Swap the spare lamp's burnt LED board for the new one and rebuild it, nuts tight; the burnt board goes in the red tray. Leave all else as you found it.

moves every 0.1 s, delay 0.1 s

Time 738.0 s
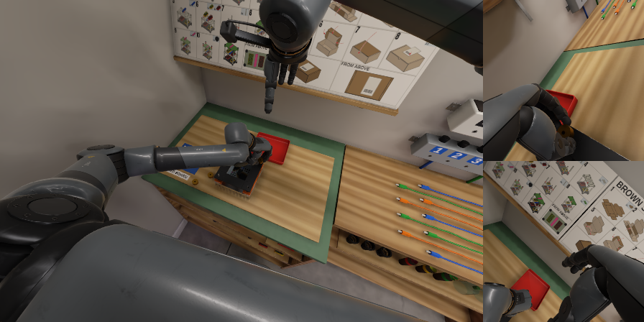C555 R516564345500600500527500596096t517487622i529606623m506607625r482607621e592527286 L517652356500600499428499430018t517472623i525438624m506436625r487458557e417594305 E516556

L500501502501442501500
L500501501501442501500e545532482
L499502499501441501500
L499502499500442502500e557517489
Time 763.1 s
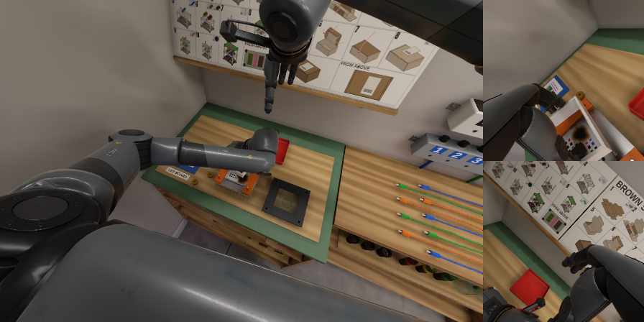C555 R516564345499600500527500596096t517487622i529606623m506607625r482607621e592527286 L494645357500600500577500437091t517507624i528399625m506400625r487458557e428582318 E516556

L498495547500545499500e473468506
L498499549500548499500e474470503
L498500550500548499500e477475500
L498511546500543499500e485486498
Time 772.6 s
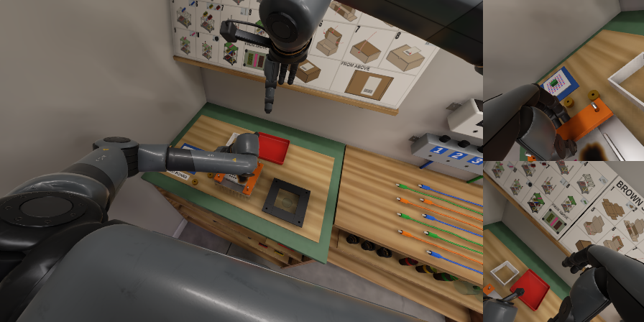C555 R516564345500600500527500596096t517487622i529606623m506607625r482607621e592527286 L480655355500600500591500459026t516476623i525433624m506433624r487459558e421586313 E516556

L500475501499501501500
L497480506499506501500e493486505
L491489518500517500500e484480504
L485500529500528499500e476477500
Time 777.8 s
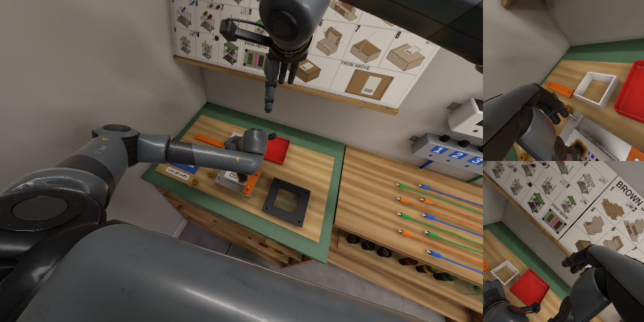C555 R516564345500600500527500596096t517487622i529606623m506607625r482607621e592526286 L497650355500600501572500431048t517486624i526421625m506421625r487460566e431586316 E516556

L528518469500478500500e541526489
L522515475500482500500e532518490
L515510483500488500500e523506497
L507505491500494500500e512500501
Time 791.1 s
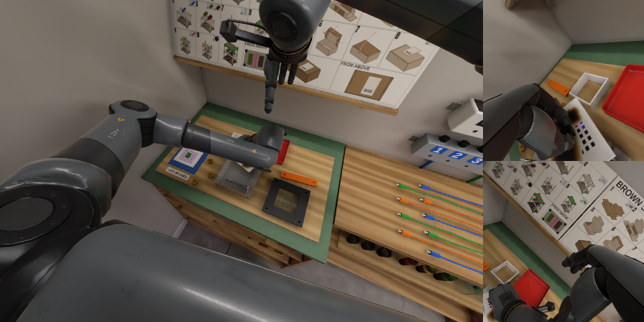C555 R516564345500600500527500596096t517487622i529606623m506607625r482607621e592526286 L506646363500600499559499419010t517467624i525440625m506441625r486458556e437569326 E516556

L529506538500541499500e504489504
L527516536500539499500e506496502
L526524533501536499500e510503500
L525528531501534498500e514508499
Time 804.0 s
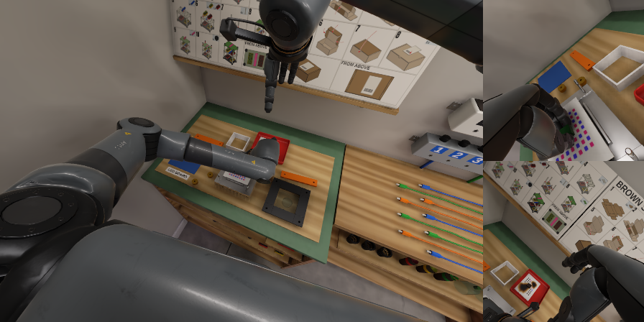C555 R516563345500600500527500596096t517487622i529606623m506607625r482607621e592526286 L495658349500600500591500459010t516466623i525439624m506440624r487458557e436580321 E516556

L501500500500501500500
L501501500500502500500
L500503500
L500504500
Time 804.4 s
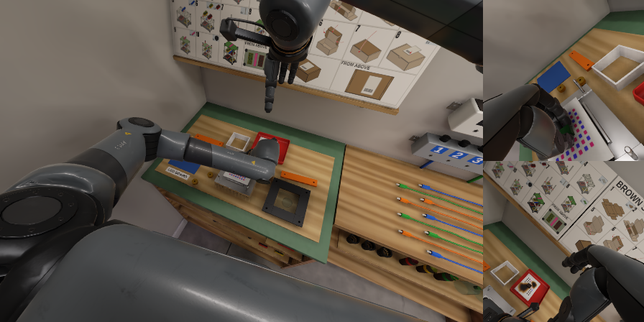C555 R516563345499600500527500596096t517487622i529606623m506607625r482607621e592526286 L495658349500600500591500458010t516466623i525439624m506440624r487458557e436580321 E516556

L500505500
L500505500
L500504500
L500504500
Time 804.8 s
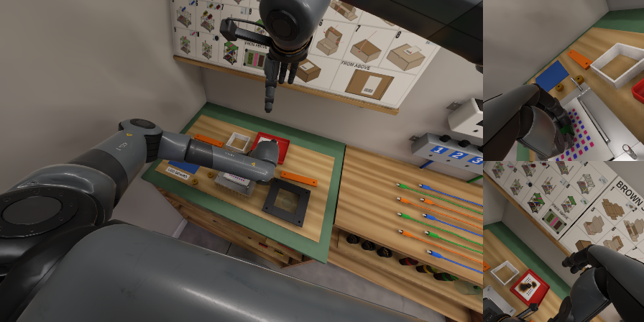C555 R516563345500600500527500596096t517487622i529606623m506607625r482607621e592526286 L495661349500600500591500458010t516466623i525439624m506440624r487458557e436581321 E516556

L500505499
L500504499
L500500500
hold
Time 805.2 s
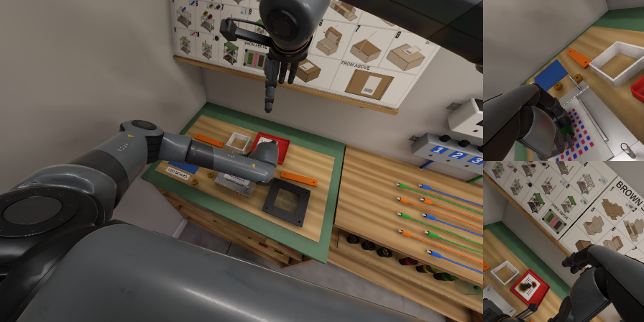C555 R516563345500600500527500596096t517487622i529606623m506607625r482607621e592526286 L495662349501600500591500458010t516466623i525439624m506440624r487458557e437582321 E516556

L500500500t504478492r500499499
hold
hold
hold
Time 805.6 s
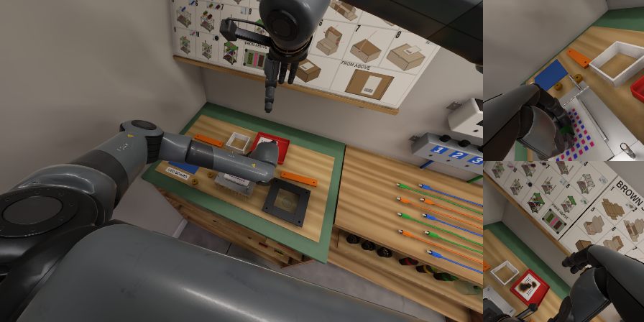C555 R516563345500600500527500596096t517487622i529606623m506607625r482607621e592526286 L495661349500600500591500458010t517466623i525439624m506440624r486457556e436581320 E516556

Lt502484495i499508498m500508497
L500499500t500495499i500502499m500502499
Lt500501500i500499500m500499500
L500497500t500501500m500499500
L500488499t500501500i500498500m500498500
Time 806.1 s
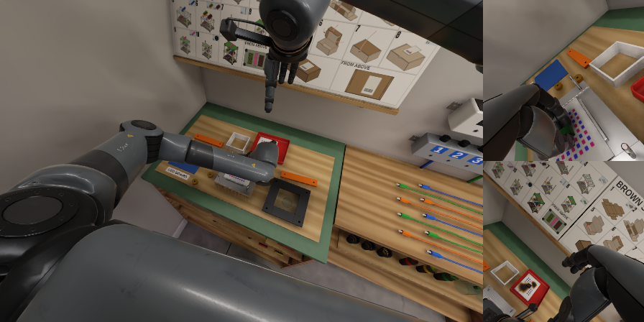C555 R516563345500600500527500596096t517487622i529606623m506607625r482607621e592526286 L495661349500600500591500458014t517468624i525438625m506438625r486457556e436581320 E516556

L502479499500501501500t500502500i500498500m500498500
L512478499500508501500t500506500i501494500m500494500r500501502
L524480499500515500500t500511500i501489500m500489500r500502506
L535483498500522500500t500515500i501485500m500486500r500503507e518488508
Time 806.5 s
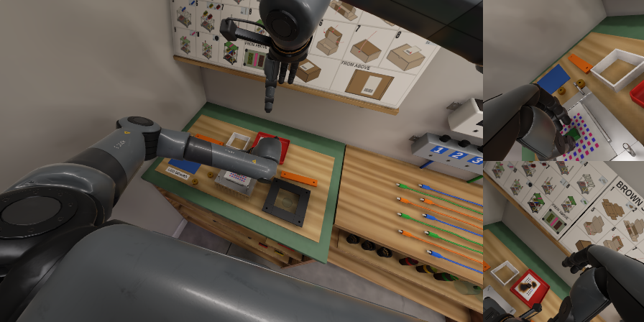C555 R516563345500600500527500596096t517487622i529606623m506607625r482607621e592526286 L499653349500600500587500450022t517473624i525433625m506434625r487458557e438578322 E516556

L543486498500527500500i501490500r500502506e524487508
L547491498500529500500r500500505e526490506
L547496497500529500500m500498500e525492504
L546503497500529500500e526494502
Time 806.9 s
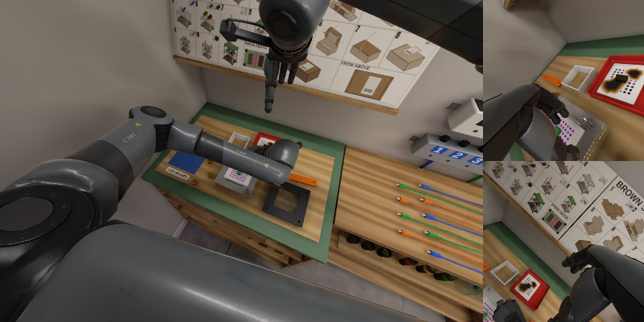C555 R516564345500600500527500596096t517487622i529606623m506607625r482607621e592526286 L518648348499600500560500420047t517485624i526421625m506422625r487460565e449573325 E516556

L546509498500529499500r500500501e525496500
L546514497500529499500e525498498
L544517497500528499500e524499497
L544517498500528499500
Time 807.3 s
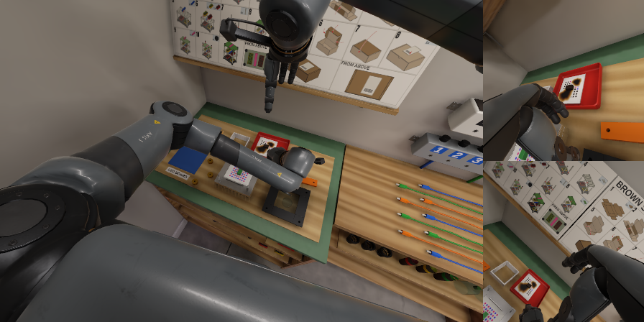C555 R516563345500600500527500596096t517487622i529606623m506607625r482607621e592526286 L538652347499600500519501402048t517486624i526421625m506421625r487460567e460572324 E516556

L544517498500528499500
L543519498500526499500
L538520498500523499500
L524521498500515499500e516507491
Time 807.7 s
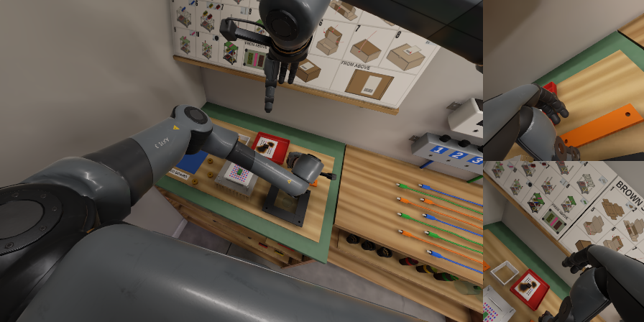C555 R516563345500600500527500596096t517487622i529606623m506607625r482607621e592526286 L555659346499600501483500401048t517486624i526421625m506421625r487460567e468574322 E516556

L509520499500506499500
L501512500
L499504500499500499500
hold
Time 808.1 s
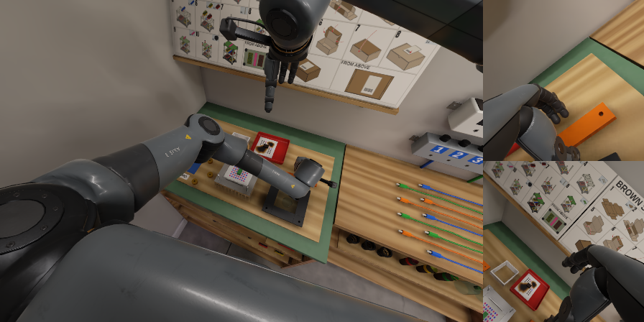C555 R516563345500600500527500596096t517487622i529606623m506607625r482607621e592526286 L562666345499600501469500405048t517486624i526421625m506421625r487460567e473577318 E516556

hold
hold
L500501501
L500502501
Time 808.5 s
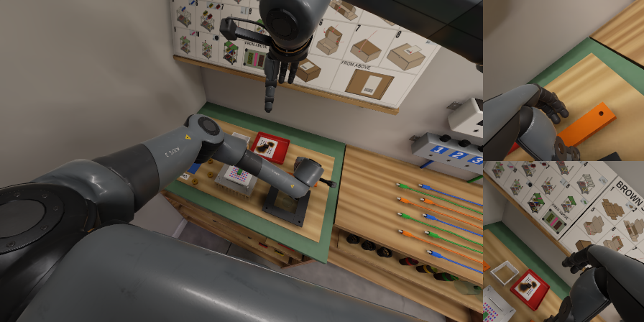C555 R516563345499600500527500596096t517487622i529606623m506607625r482607621e592526286 L562667346500600500469500405048t517486624i526421625m506421625r487460567e473577318 E516556

L500503500
L500504500
L500504500
L500504500
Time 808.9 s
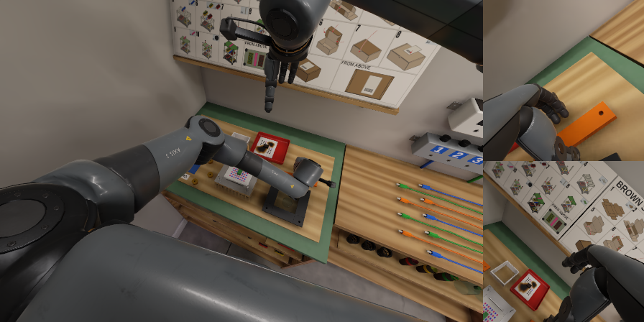C555 R516563345500600500527500596096t517487622i529606623m506607625r482607621e592526286 L562668346500600500469500405048t517486624i526421625m506421625r487460567e474578318 E516556

L500505500
L499505500
L499504500
L500504500
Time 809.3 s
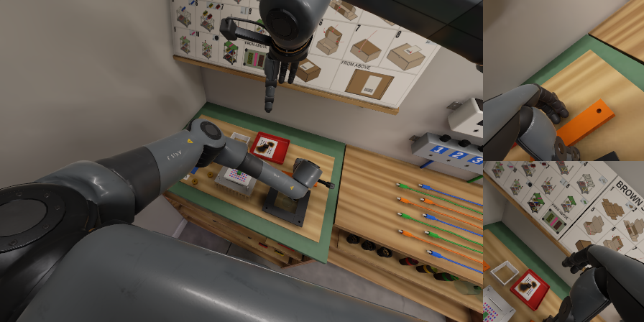C555 R516563345500600500527500596096t517487622i529606623m506607625r482607621e592526286 L562670346500600500469500405048t517486624i526421625m506421625r487460567e474579317 E516556

L500504500
L500500500
Lt500499500i500499500
L500500500
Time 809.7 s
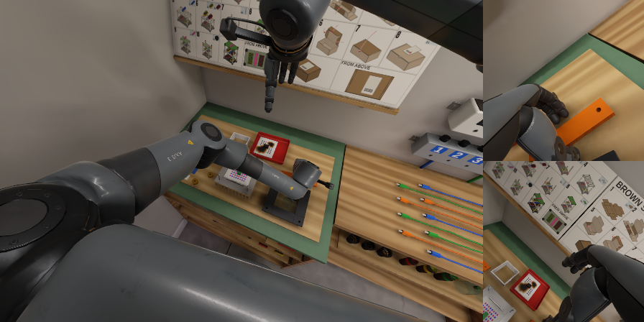C555 R516563345500600500527500596096t517487622i529606623m506607625r482607621e592526286 L562671346500600500469500405048t517486624i526421625m506421625r487460567e474579317 E516556

hold
hold
hold
Lt500496500i500503500m500503500
Lt500491500i499509500m500509500
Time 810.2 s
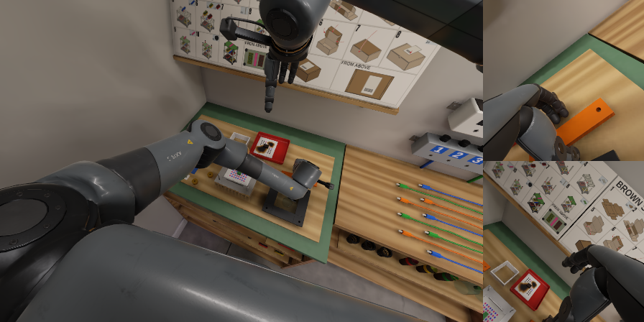C555 R516563345500600500527500596096t517487622i529606623m506607625r482607621e592526286 L562671346500600500469500405047t517485624i526421625m506422625r487460567e474579317 E516556

Lt500488500i499512500m500512500
Lt500488500i499512500m500512500
Lt500490500i500505500m500506500
Lt501495498m500503498
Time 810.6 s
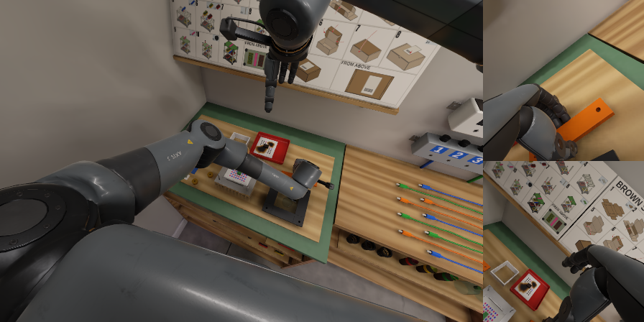C555 R516563345500600500527500596096t517487622i529606623m506607625r482607621e592526286 L562670346500600500469500405028t516477625i525432625m506432626r487460567e474579317 E516556

Lt502485496i500506498m500507497r500500498
Lt502476492i499511496m500511495r500500497
Lt502473491i499512496m500512495r500500497
Li499514496m500514495r500500497
Lr500500497
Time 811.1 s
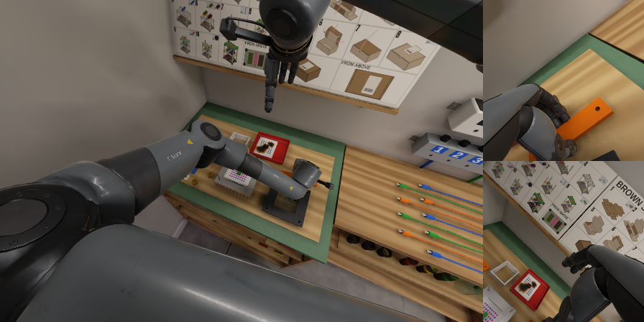C555 R516563345500600500527500596096t517487622i529606623m506607625r482607621e592526286 L562671346500600500469500405026t517475623i525432624m506432625r487460564e474579317 E516556

Lt503474492r500500497
Lr500500497
L500499500
L500497500r500499497
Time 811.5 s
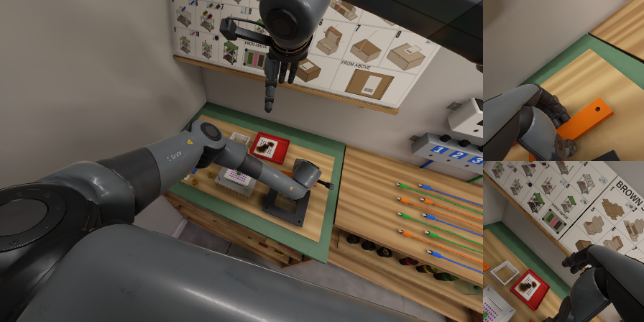C555 R516563345500600500527500596096t517487622i529606623m506607625r482607621e592526286 L562671346500600500469500405026t516475623i525433624m506432625r487459560e474579317 E516556

L500489500
L500482500500500499500
L500478500r500499499
L496478499500497500500
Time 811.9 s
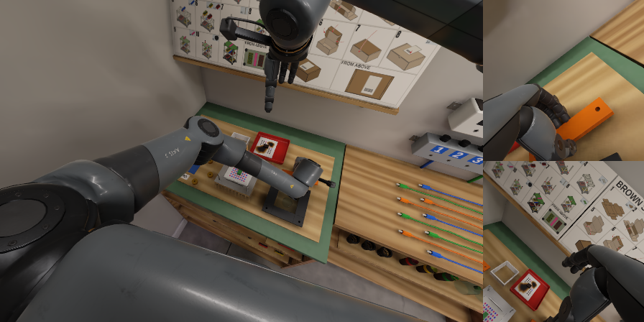C555 R516563345499600500527500596096t517487622i529606623m506607625r482607621e592526286 L562665346501600500469500405026t516475623i525433624m506432625r487458557e472576319 E516556

L484482498500488500500e491490508
L472485498500478500500
L462486497500470501500
L456486497500464501500
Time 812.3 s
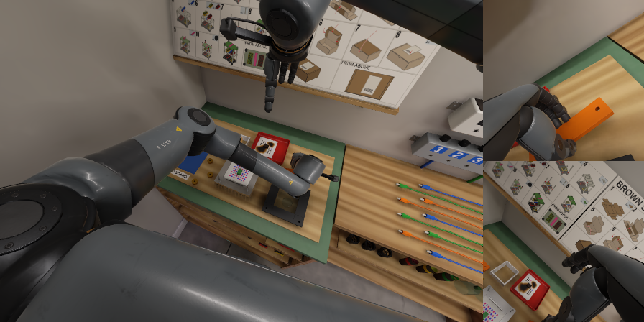C555 R516563345499600500527500596096t517487622i529606623m506607625r482607621e592526286 L553657345501600500493500400026t516475623i525433624m506432625r486458557e465574322 E516556

L454487497500463500500e483506502
L454487496499463500500e482505502
L454486496499462501500e481508500
L454487497500463501500e481510498
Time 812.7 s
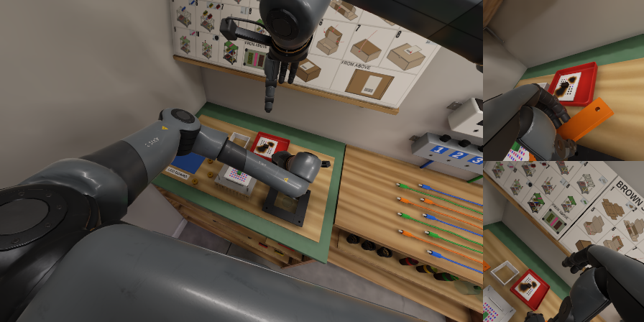C555 R516563345499600500527500596096t517487622i529606623m506607625r482607621e592526286 L533651344502600500547499412026t516475623i525433624m506432625r486458557e457577323 E516556

L454491497500463501500e479512496
L457495497499465501500e480513495
L466500497499472501500e484512494
L477504498499481501500e490509495
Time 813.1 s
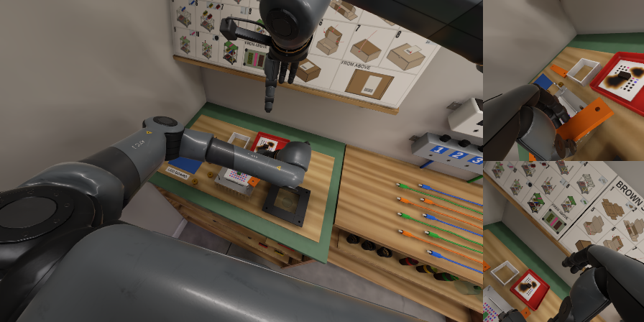C555 R516563345499600500527500596096t517487622i529606623m506607625r482607621e592526286 L514647343501600501585499448026t516475623i525433624m506432625r486458557e447582321 E516556

L488504498499490501500
L497501499500497501500
hold
hold
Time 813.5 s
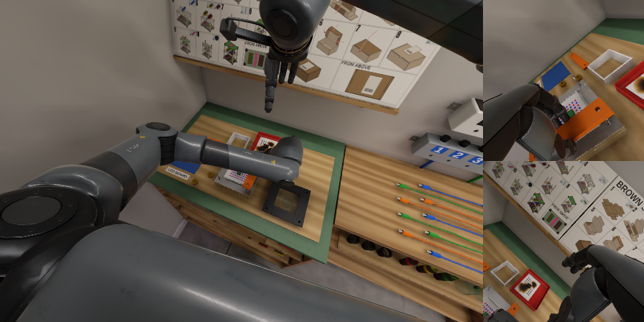C555 R516563345500600500527500596096t517487622i529606623m506607625r482607621e592526286 L510648342501600500591500459026t516475623i525433624m506432625r486458557e446583320 E516556

hold
L500501501
L500502501
L500503500
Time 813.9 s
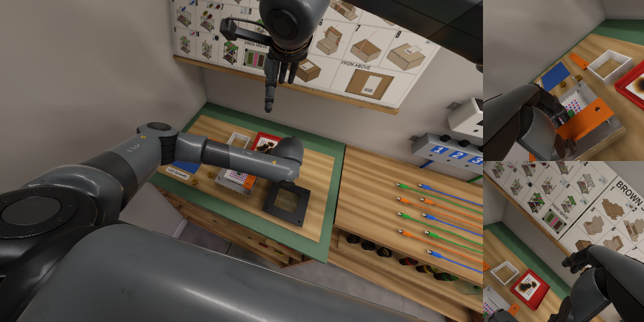C555 R516563345500600500527500596096t517487622i529606623m506607625r482607621e592526286 L510649342500600500591500459026t516475623i525433624m506432625r486458557e446583320 E516556

L500504500
L500505500
L500505500
L500500500
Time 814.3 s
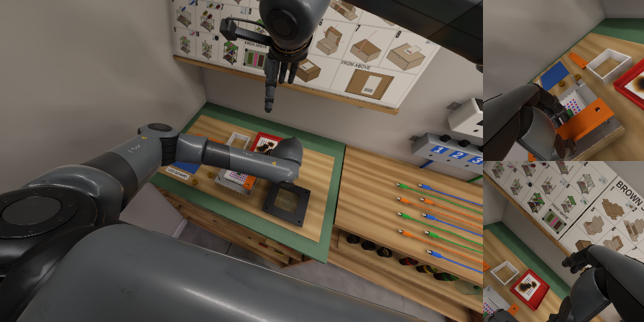C555 R516563345500600500527500596096t517487622i529606623m506607625r482607621e592526286 L510651342500600500591500459026t516475623i525433624m506432625r486458557e447584320 E516556

hold
hold
hold
hold
hold
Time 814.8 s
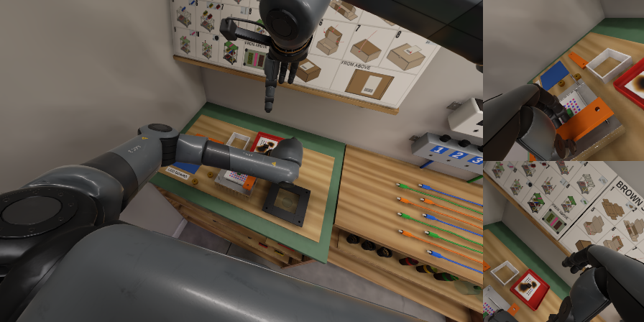C555 R516563345500600500527500596096t517487622i529606623m506607625r482607621e592526286 L510650342500600500591500459026t516475623i525433624m506432625r486458557e447584320 E516556

hold
L501499500500499500500
hold
L500500501
L500501501
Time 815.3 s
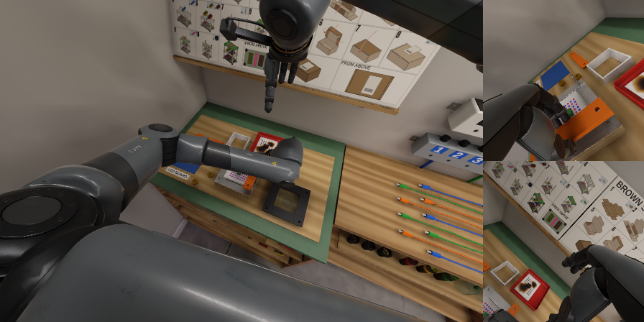C555 R516563345500600500527500596096t517487622i529606623m506607625r482607621e592526286 L510650342500600500592500460026t516475623i525433624m506432625r486458557e447584320 E516556

L499501500
hold
L500501499
L501501499
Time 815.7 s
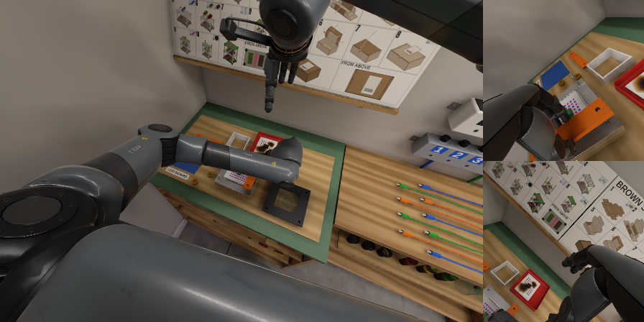C555 R516563345500600500527500596096t517487622i529606623m506607625r482607621e592526286 L510651342500600500592500460026t516475623i525433624m506432625r486458557e447584320 E516556

L501501499t505474492m500514494r500499500
L501501500
L500502500
L500504500
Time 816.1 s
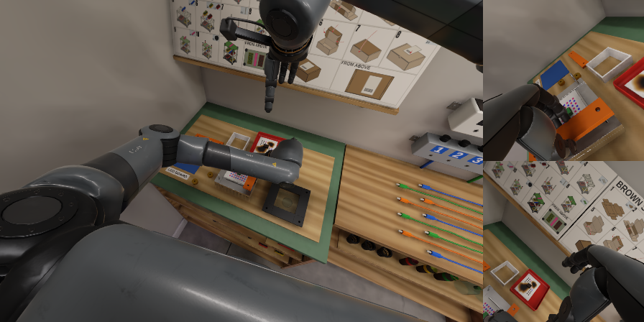C555 R516563345500600500527500596096t517487622i529606623m506607625r482607621e592526286 L510651342500600500592500460026t517475624i525433624m506433625r486457557e447584320 E516556

L500505500
L501506500
L501506500
L500500500
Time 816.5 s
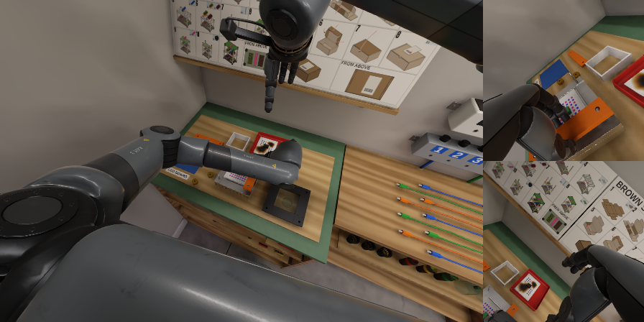C555 R516563345500600500527500596096t517487622i529606623m506607625r482607621e592526286 L510653343500600501592500460026t517475624i525433624m506433624r486457557e447585320 E516556

hold
hold
hold
hold
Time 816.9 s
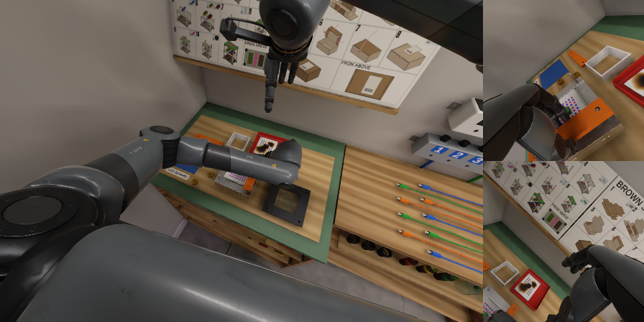C555 R516563345500600500527500596096t517487622i529606623m506607625r482607621e592526286 L510653342500600500592500460026t517475624i525433624m506433624r486457557e447585319 E516556

hold
L501500500
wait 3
L501501500
hold
L502502500
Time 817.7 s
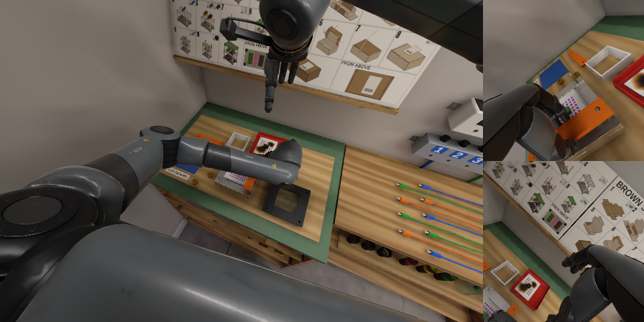C555 R516563345500600500527500596096t517487622i529606623m506607625r482607621e592526286 L510653342500600500592500460026t517475623i525433624m506433624r486457557e447585319 E516556

L501502501
L500503501500500499500
Lt503474492
L500500501
hold
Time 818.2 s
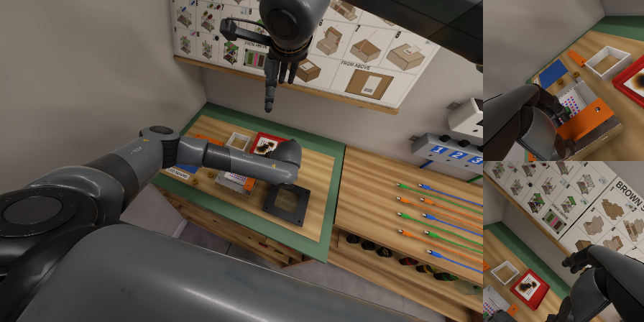C555 R516563345500600500527500596096t517487622i529606623m506607625r482607621e592526286 L510653342501600501591499460026t516475624i525433624m506433624r486457557e447585320 E516556

L500501500
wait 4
L499501501
L499501501500500501500
hold
